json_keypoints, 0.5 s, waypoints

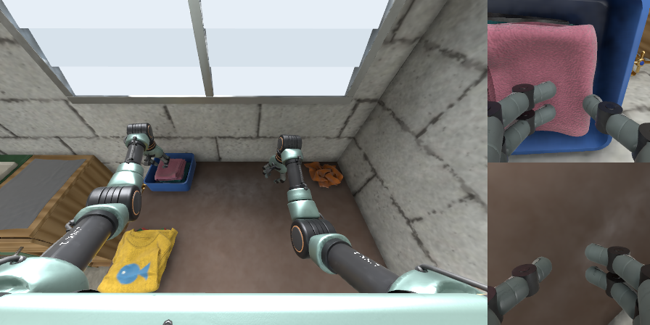R 579 -135 107, 4 14 -99, 71 69 12, 30, tips 0 -24 145, 12 23 146, -12 23 146. L 656 427 115, 12 10 -99, 0 99 10, 24, tips 0 21 145, 12 -19 146, -12 -19 146. Base. Head 0 50. Camera 132 1 758, 64 0 -77, 0 -100 0
{"right": {"points": [574.0, -151.6, 225.6, 560.9, -152.4, 103.8, 596.4, -117.8, 110.0], "thumb": [0.0, -24.3, 145.2], "index": [11.5, 22.8, 146.4], "middle": [-11.5, 22.8, 146.4]}, "left": {"points": [641.0, 415.1, 233.1, 655.5, 449.2, 116.9, 655.7, 405.8, 112.4], "thumb": [0.0, 21.4, 145.0], "index": [11.5, -19.3, 146.4], "middle": [-11.5, -19.3, 146.2]}, "base": [0.0, 0.0, 0.000], "head": [0.001, 0.874]}

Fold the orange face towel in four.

{"right": {"points": [574.7, -151.8, 226.1, 561.0, -152.8, 104.3, 596.7, -118.2, 110.3], "thumb": [0.0, -24.4, 145.2], "index": [11.5, 22.9, 146.3], "middle": [-11.5, 22.9, 146.4]}, "left": {"points": [627.3, 409.2, 288.1, 635.6, 425.3, 167.1, 635.7, 377.7, 170.2], "thumb": [0.0, 23.5, 145.6], "index": [11.5, -22.1, 147.1], "middle": [-11.5, -22.1, 146.9]}, "base": [0.1, 0.1, 0.000], "head": [0.001, 0.872]}
